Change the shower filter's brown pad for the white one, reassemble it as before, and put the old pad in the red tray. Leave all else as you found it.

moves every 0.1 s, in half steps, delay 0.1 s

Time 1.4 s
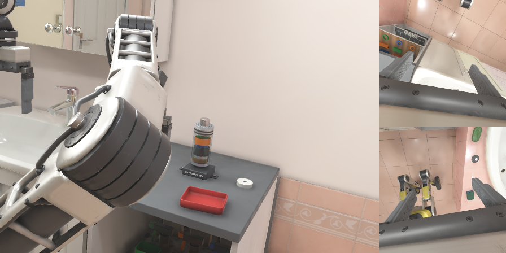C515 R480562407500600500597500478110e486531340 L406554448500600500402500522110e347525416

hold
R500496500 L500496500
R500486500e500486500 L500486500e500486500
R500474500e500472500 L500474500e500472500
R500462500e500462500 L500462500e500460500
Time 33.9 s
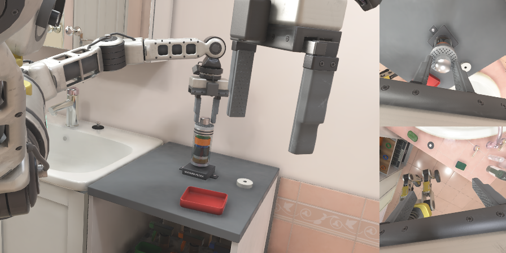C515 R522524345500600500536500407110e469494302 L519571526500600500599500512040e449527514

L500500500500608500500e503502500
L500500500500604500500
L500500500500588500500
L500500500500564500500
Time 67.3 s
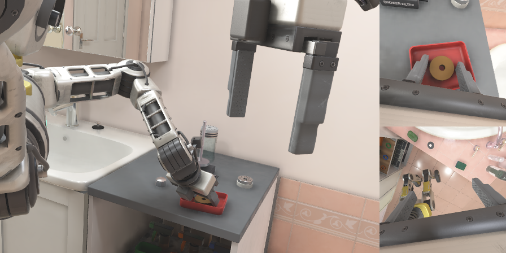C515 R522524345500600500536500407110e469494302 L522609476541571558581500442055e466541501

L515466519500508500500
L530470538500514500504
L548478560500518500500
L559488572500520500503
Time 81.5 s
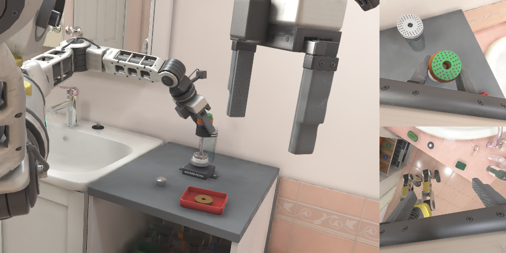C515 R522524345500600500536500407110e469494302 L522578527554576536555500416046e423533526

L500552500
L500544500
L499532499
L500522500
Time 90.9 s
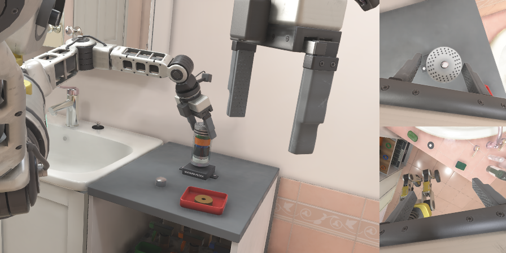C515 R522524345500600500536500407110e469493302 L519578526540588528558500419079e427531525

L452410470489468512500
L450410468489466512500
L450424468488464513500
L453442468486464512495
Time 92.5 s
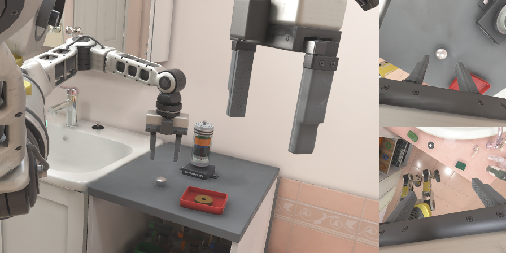C515 R522524345500600500536500407110e469494302 L492596498499600503600500505052e427530525

L500526497496492499500
hold
hold
hold
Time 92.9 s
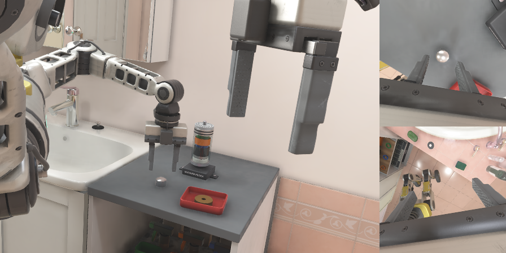C515 R522524345500600500536500407110e469494302 L492601498500600500599500511052e426533525

L500508500
L499520499
L499536499
L500544500
L499540501
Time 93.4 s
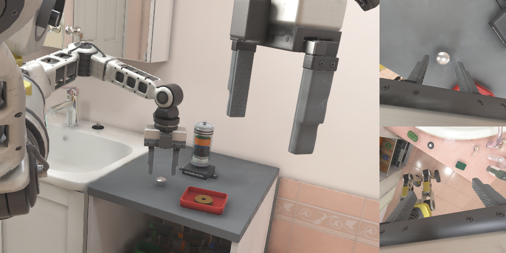C515 R522524345500600500536500407110e469494302 L492605497500600500599500511052e427535525

L499528501
L500514500
hold
hold
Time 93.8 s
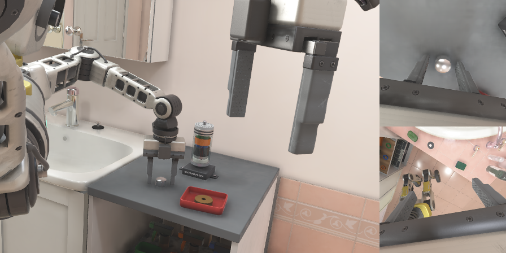C515 R522524345500600500536500407110e469494302 L492611498500600500599500511052e428537526

hold
L500498500500500500460
L500498500500500500460
L500500500500500500465
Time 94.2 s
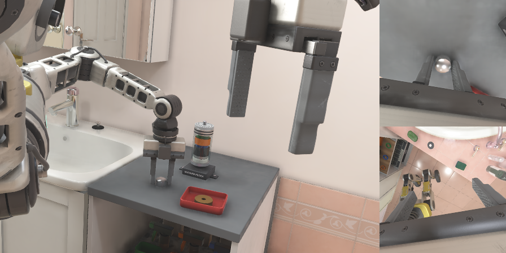C515 R522524345500600500536500407110e469494302 L492611498500600500599500511029e428537526

hold
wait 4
L500484500500496500500e499488499
L500464500500490500500e497478497
L500440500500480500500
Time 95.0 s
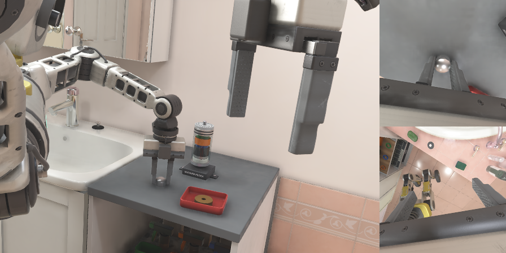C515 R522524345500600500536500407110e469494302 L492610498500600500599500512029e428537525

L501422501500470500500
L504414504500464500500
L507416507500462500500
L513422512499462501500
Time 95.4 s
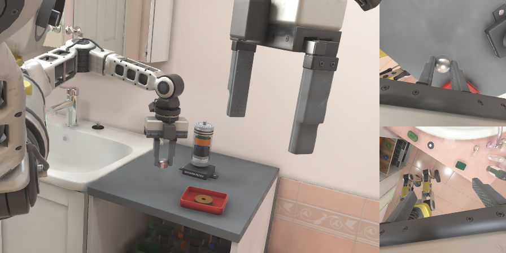C515 R522524345500600500536500407110e469493302 L492595498500600500595500531029e426531525

L518426519499462501500
L524432524500462500500e514468488
L530438530501462499500
L534444534500462500500
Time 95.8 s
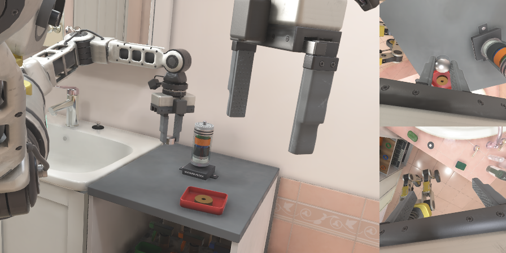C515 R522524345500600500536500407110e469493302 L496579502500600500583500556029e427526523

L539450541500462500500
L545456546500462500500
L549462550501462501500
L555470555501462501500
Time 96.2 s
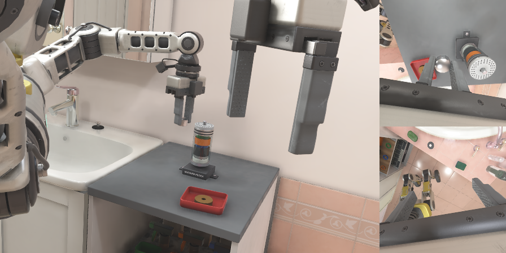C515 R522524345500600500536500407110e469493302 L504568510500600499563501577029e433521520

L558476558501462499500e556488467
L554490554501464499500
L543504545501466499500
L527520530503472500500
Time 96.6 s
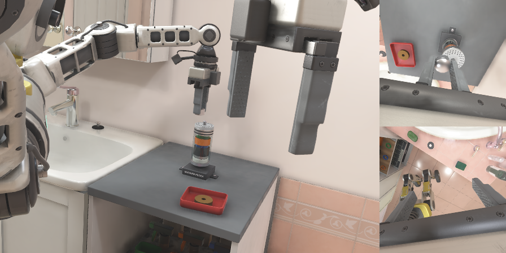C515 R522524345500600500536500407110e469494302 L515563521500600499540501592029e445519514

L512524516501482499500
L503516506500492500500
hold
hold
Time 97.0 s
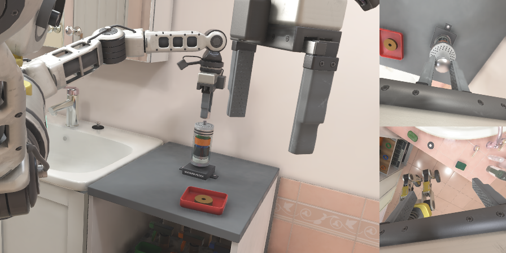C515 R522524345500600500536500407110e469494302 L519567526500600500526500597029e449522512

hold
L501506499
L501512499
L501516499
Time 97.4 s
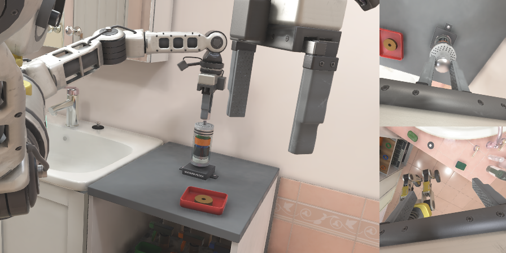C515 R522524345500600500536500407110e469494302 L519568525500600500526500597029e449522512

L500514500
L500514500
L500512500
L501506499
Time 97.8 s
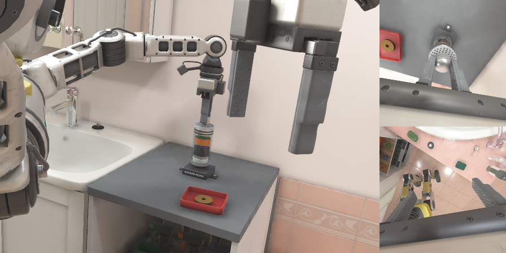C515 R522524345500600500536500407110e469494302 L519571526500600500526500597029e449523513

L501504499
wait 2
L501504499500520500500
L501504499500544500500
L501504499500570500500e499500501
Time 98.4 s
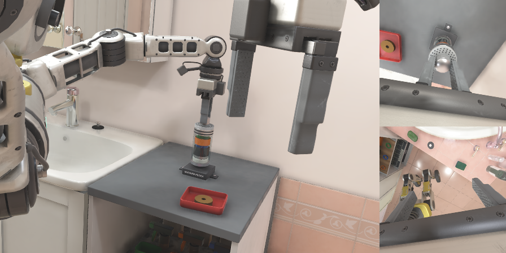C515 R521524345500600500536500407110e469494302 L519571526500600500531500595029e449524513

L501504499500590500500
L501504499500600500500
L501502499499602499500
L501502499500602500500e497502500
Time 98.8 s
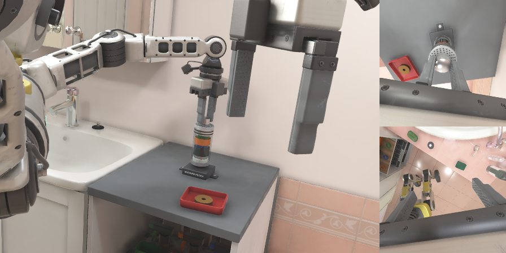C515 R521524345500600500536500407110e469493302 L519571526500600500579500562029e449524513

L501502499500602500500
L501502499500602500500
L501502499500600500500
L501502499500602500500e499502501
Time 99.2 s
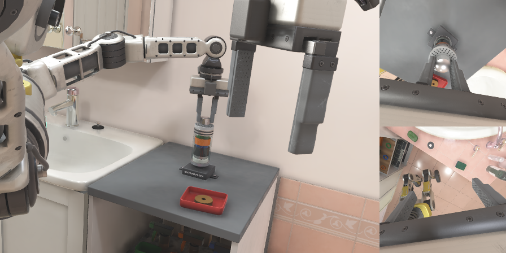C515 R521524345500600500536500407110e469494302 L519571526500600500600500493029e449525513

L501502499500602500500
L501500499500602500500
L501500499500598500500
L501500499500580500500e500500500
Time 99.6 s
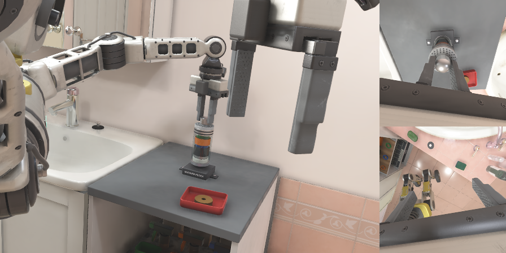C515 R522524345500600500536500407110e469493302 L519571526500600500569500428029e449526514

L501500499500558500500
L501500499500532500500
hold
hold
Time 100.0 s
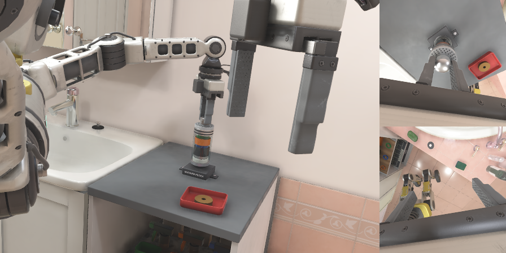C515 R522524345500600500536500407110e469493302 L519571526500600500532500405029e449527514

L501500499500500500512
hold
hold
hold
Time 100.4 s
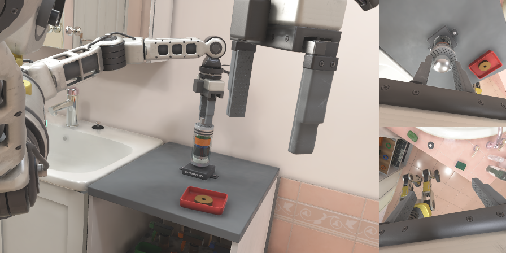C515 R522524345500600500536500407110e469493302 L520571525500600500531500405041e449527514

L499500501500496500500
L499500501500476500500
L500500500500452500500
L500500500500422500500e500494497
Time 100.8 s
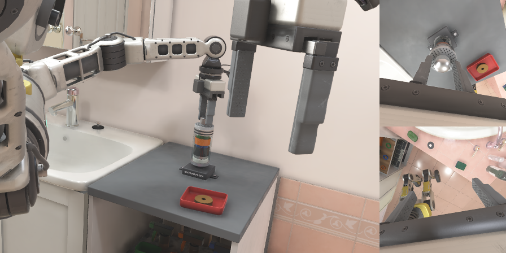C515 R522524345500600500536500407110e469493302 L519571525500600500542500409041e449527514

L500500500500398500500
L500500500500388500500
L500500500500386500500e500494497
L500500500500386500500
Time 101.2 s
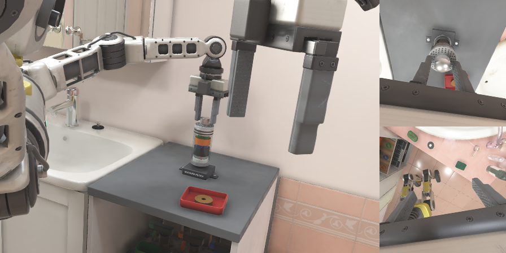C515 R522524345500600500536500407110e469494302 L519571525500600500592500460041e449526514

L500498500500384500500
L500500500500384500500e497492497
L500502500500386500500
L500500500500386500500
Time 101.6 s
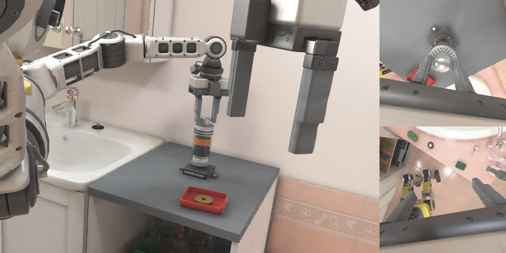C515 R522524345500600500536500407110e469494302 L519571525500600500591500542041e449525513

L500500500500386500500e499496499
L500500500500386500500
L500500500500386500500e498490496
L500500500500386500500
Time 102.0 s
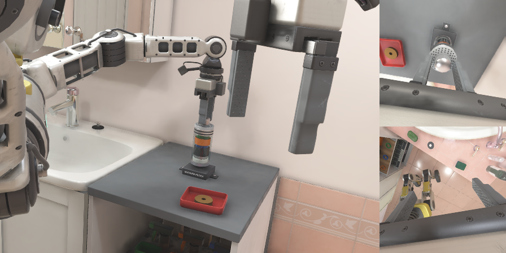C515 R522524345500600500536500407110e469493302 L519571525500600500530500595041e449524513

L500498500500386500500
L500500500500384500500e500494497
L500500500500384500500
L500500500500386500500e498490496
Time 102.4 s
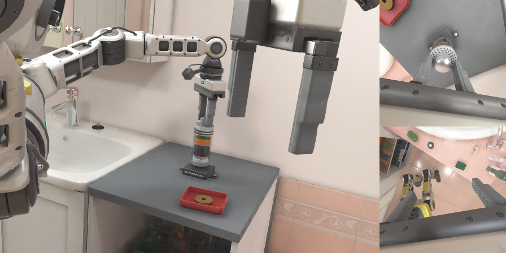C515 R522524345500600500536500407110e469494302 L519571525500600500449500586041e449522512

L500500500500386500500
L500500500500386500500
L500500500500386500500e496492496
L500500500500386500500
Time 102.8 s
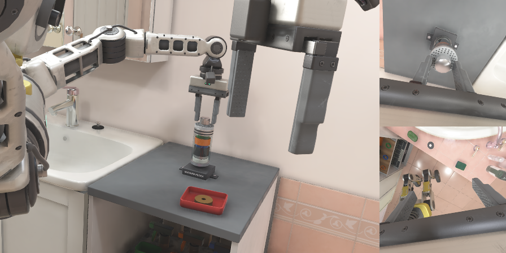C515 R522524345500600500536500407110e469493302 L520571525500600500402500521041e449521512

L500500500501386499500e498488496
L500500500501384499500
L499500499500384500500
L500500500500386500500
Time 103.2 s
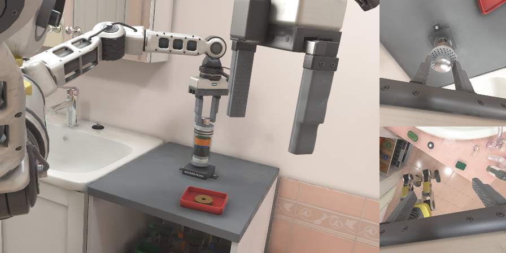C515 R522524345500600500536500407110e469494302 L519571525500600500419500441041e449519511

L500500500500390500500
L500500500500408500500
L500500500500434500500
L500500500500464500500
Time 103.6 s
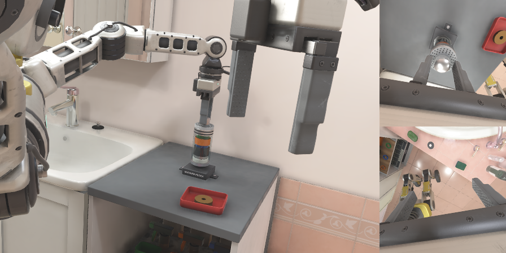C515 R522524345500600500536500407110e469494302 L519571525500600500479500402041e449518510

hold
L500500500
L500500500500500500460
hold
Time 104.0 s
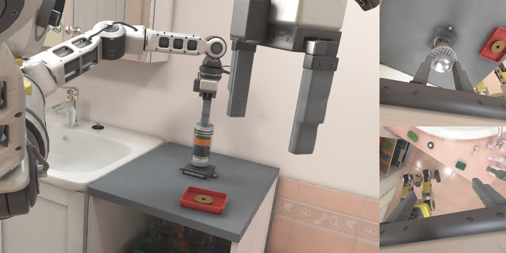C515 R522524345500600500536500407110e469494302 L519571525500600500489500401041e449518510

hold
hold
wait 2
L501500499500524500500
L501500499500550500500
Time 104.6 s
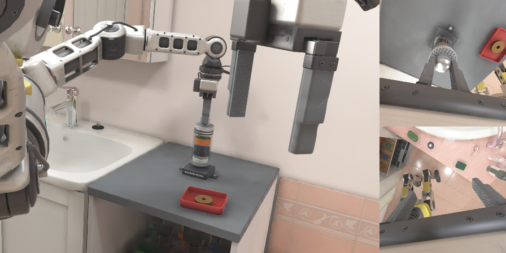C515 R522524345500600500536500407110e469494302 L519571526500600500488500401029e449518510

L501500499500580500500
L501500499500602500500e499506504
L501500499499612499500
L501500499500614500500
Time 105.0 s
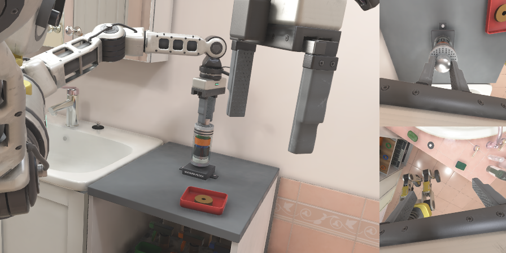C515 R522524345500600500536500407110e469493302 L519571525500600500432500426029e449520511

L501500499500616500500e500508503
L501500499500616500500
L501500499500614500500e499504501
L501500499499614501500
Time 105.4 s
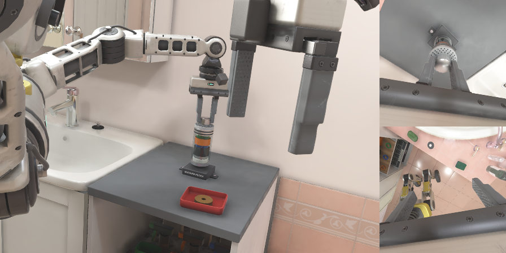C515 R522524345500600500536500407110e469494302 L519571525500600501400500501029e449521512

L501500499499614501500
L501500499500614500500e500506503
L501500499500614500500
L501500499500614500500
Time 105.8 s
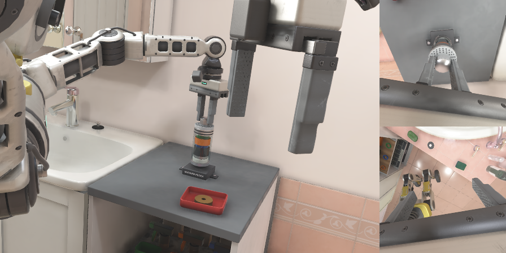C515 R522524345500600500536500407110e469494302 L519571525500600500433500574029e449523513

L501500499500614500500e501504501
L501500499500614500500
L501500499500614500500
L501500499500616500500e503502500
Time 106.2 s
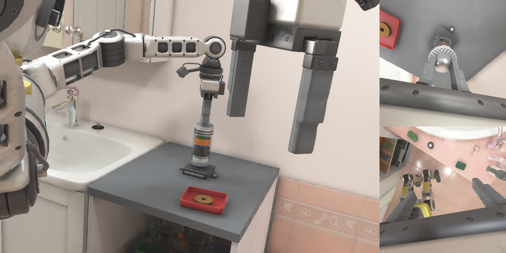C515 R522524345500600500536500407110e469493302 L519571526500600500510500600029e449524513

L501500499500616500500
L501500499500614500500
L501500499500614500500
L501500499500614500500e501504501
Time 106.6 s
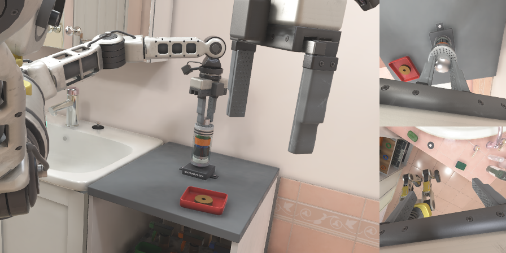C515 R521524345500600500536500407110e469494302 L519571526500600500580500560029e449525514

L501500499500614500500
L501500499500614500500
L501500499500614500500e500502500
L501500499500614500500
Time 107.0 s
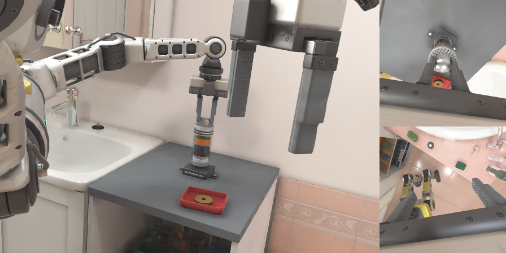C515 R522524345500600500536500407110e469493302 L519571526500600500598500481029e449527514

L501500499500614500500
L500500497500610500500
L500500497500592500500e500500500
L500500497500568500500
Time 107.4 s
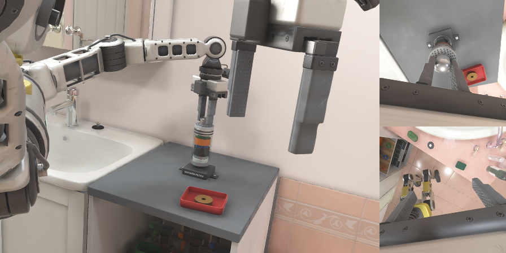C515 R522524345500600500536500407110e469493302 L519571526500600500555500416029e449528514

L501500499500536500500
L501500499500512500500
L501500499500502500500
hold
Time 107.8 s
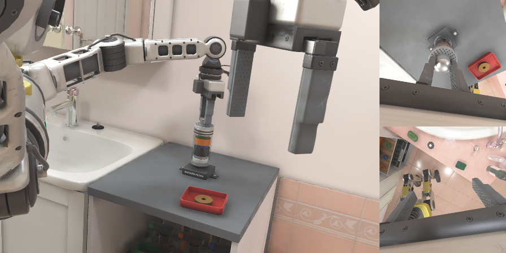C515 R521524345500600500536500407110e469494302 L519571526500600500534500406029e449528514

L500500497500500500512
hold
hold
hold
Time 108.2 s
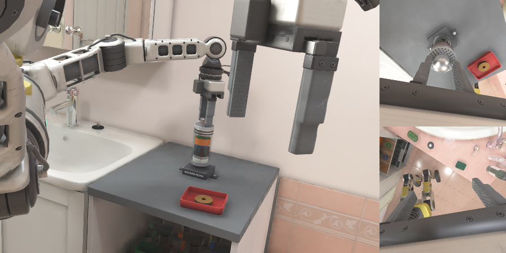C515 R522524345500600500536500407110e469494302 L520571525500600500533500406041e449528514

L500500503500496500500
L500500503500476500500
L500500500500452500500
L500500500500422500500
L500502500500398500500e499492499
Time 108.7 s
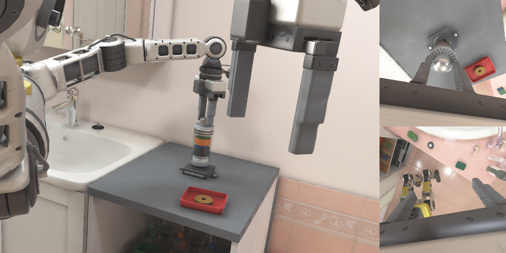C515 R522524345500600500536500407110e469494302 L520571525500600500549500413041e449528514

L500502500500388500500
L500500500500386500500
L500500500500386500500
L500500500500386500500e500490497
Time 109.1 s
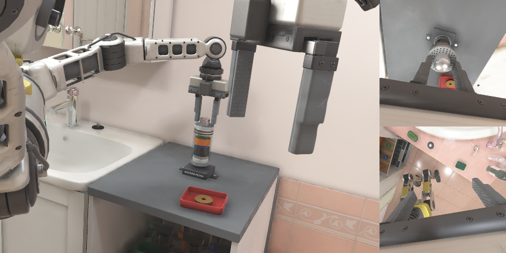C515 R522524345500600500536500407110e469493302 L520571525500600500596500472041e449527514

L500498500500386500500
L500498500500386500500
L500500500500386500500
L500502500500386500500e500490497
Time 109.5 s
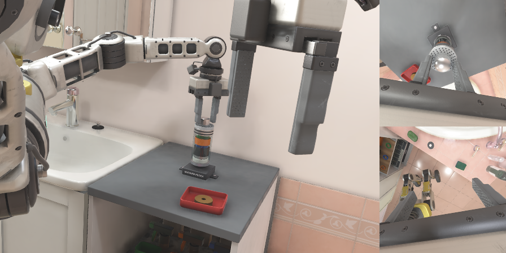C515 R522524345500600500536500407110e469494302 L520571525500600500585500552041e449526514

L500500500500386500500
L500498500500386500500
L500500500500386500500
L500502500500386500500e500492497
